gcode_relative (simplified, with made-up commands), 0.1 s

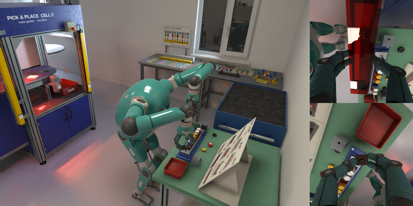R 443 -304 109, 1 1 -100, -83 -56 -1, 24, tips 0 -19 144, 12 22 146, -12 21 146. L 344 48 133, 1 0 -100, 100 1 1, 40, tips 0 29 145, 12 -29 147, -12 -29 146. Base. Camera 773 -1204 874, -45 77 -46, 86 51 1

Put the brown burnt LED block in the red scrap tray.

T1 G91 G1 X1.0 Y-20.9 Z-2.5 A0.0 B-0.1 C3.8 S9.1
T2 G91 G1 X0.0 Y0.0 Z0.0 A0.0 B0.0 C0.0 S25.2
